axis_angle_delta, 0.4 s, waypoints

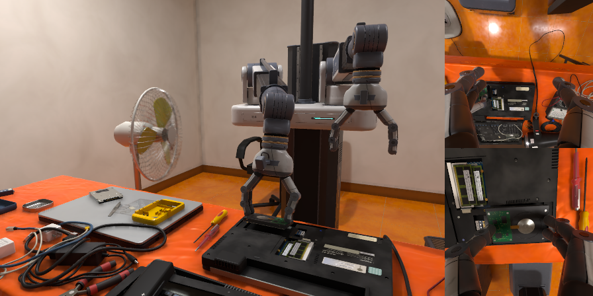R 713 127 59, 22 -1 -98, 3 -100 2, 76, tips 0 -46 146, 12 47 147, -12 47 147. L 548 301 198, 1 0 -100, -2 100 0, 110, tips 0 64 146, 12 -62 147, -12 -62 147. Camera 1336 378 346, -84 -50 -20, -50 86 -3

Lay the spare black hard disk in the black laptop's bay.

right position: 0.0 0.0 -1.0; rotation: 0.33 0.09 -0.94 0.6; gripper: 6.1; thumb: 0.0 2.1 -0.3; index: 0.0 -1.6 -0.1; middle: 0.0 -1.7 -0.1
left position: 0.0 -0.1 0.1; gripper: 11.0; thumb: 0.0 0.0 0.0; index: 0.0 0.0 0.0; middle: 0.0 0.0 0.0
